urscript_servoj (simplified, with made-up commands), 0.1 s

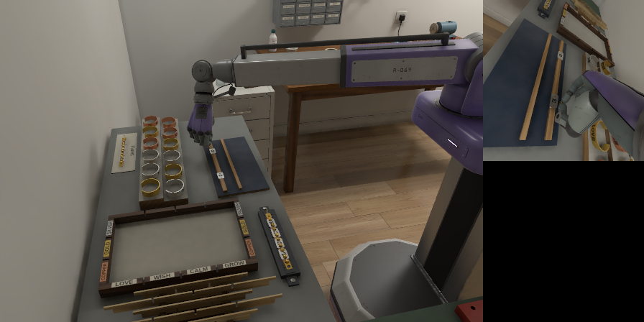R joints 20 84 284 29 -86 -96, 771 -184 35, -4 -14 -99, 28 95 -15, 0, tips 18 38 104, 20 54 103, 7 33 74, -8 29 67, -17 31 60. Torso joints 683. Base. Camera 808 822 652, -12 -82 -56, -99 15 -1
servoj([0.3569, 1.4622, 0.284, 0.4975, -1.5091, -1.6834])
rq_move(255)
set_thumb([0.018, 0.038, 0.104])
set_index([0.020, 0.054, 0.103])
set_middle([0.007, 0.033, 0.074])
set_ring([-0.008, 0.029, 0.067])
set_little([-0.017, 0.031, 0.060])
set_torso([0.683])
set_base([0.000, 0.000, 0.0000])

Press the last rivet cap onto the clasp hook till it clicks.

servoj([0.3117, 1.4587, 0.233, 0.5261, -1.3926, -1.4892])
set_thumb([0.018, 0.042, 0.102])
set_index([0.020, 0.051, 0.101])
set_middle([0.007, 0.033, 0.076])
set_ring([-0.009, 0.029, 0.068])
set_little([-0.017, 0.031, 0.062])
set_base([0.000, 0.000, 0.0001])
